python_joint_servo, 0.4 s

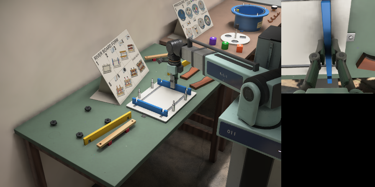R joints 115 83 75 75 -1 -84 154, -209 -543 42, 0 1 -100, -100 -1 0, 10. Torso joints 655. Base. Camera 1165 264 994, -67 -51 -54, -59 80 -1
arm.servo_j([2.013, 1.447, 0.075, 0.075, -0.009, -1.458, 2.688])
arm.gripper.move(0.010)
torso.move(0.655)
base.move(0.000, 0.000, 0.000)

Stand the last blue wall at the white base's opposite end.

arm.servo_j([2.016, 1.437, 0.073, 0.073, 0.000, -1.430, 2.684])
arm.gripper.move(0.000)
